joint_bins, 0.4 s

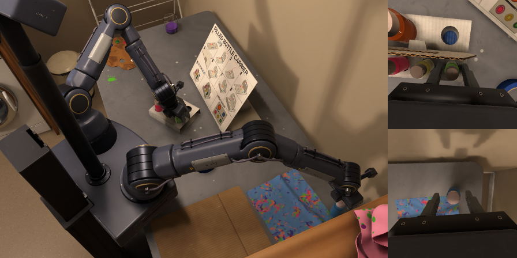R joints 38 59 -25 48 20 48 -38, 514 -660 112, 25 -8 -97, -34 -94 -1, 57. L joints 5 64 26 118 -106 47 113, 413 70 67, 26 3 -97, 11 -99 0, 42. Torso joints 589. Base. Camera -164 -715 1250, 39 46 -80, 70 -71 -8

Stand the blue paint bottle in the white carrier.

135 143 133 123 130 117 125 132 128 128 128 128 128 128 128 106 128 128 128 128
